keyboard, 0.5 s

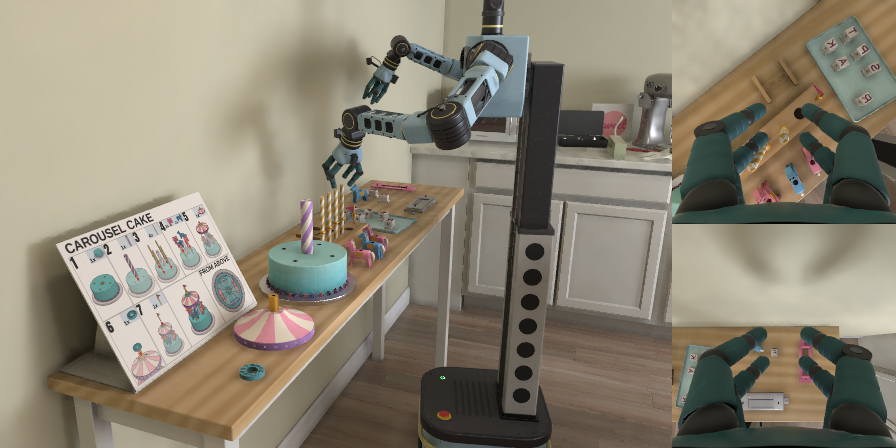R 136 240 2441, -46 87 20, 39 0 92, 34, tips 19 -25 131, 19 25 131, -19 25 131, -19 -25 131. L 10 419 1826, -22 87 43, 89 0 45, 36, tips 19 26 131, 19 -26 131, -19 -26 131, -19 26 131. Base. Camera 1483, 0 29 96, 100 0 0

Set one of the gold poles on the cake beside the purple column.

L> f7 s1 x12 thumb 0 -3 0 index 0 4 0 middle 0 4 0 ring 0 -4 0
